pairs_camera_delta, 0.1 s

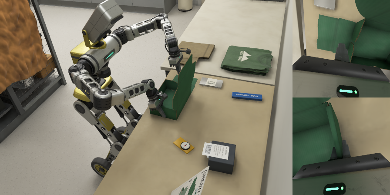R 103 96 1539, 46 78 42, -44 61 -66, 9. L 208 -158 1689, 28 79 54, -44 61 -66, 0. Base. Camera 1889, -10 -76 -64

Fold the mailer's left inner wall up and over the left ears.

R: position x=+2 y=+7 z=+2 rotation rx=-0.3 ry=+0.5 rz=+0.0 grip=-3 | L: position x=+26 y=-20 z=+36 rotation rx=+2.8 ry=-4.0 rz=+4.3 | base forward=+0 left=+0 turn_left=+0.0
